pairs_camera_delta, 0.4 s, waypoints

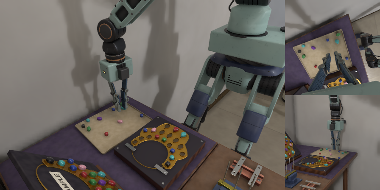R -81 36 746, 4 84 54, 78 -36 51, 17. Base. Camera 494, -3 -84 -54

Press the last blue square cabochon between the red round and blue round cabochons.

position x=-40 y=-7 z=+45 rotation rx=+0.1 ry=+1.1 rz=+1.6 | base forward=+0 left=+0 turn_left=+0.0
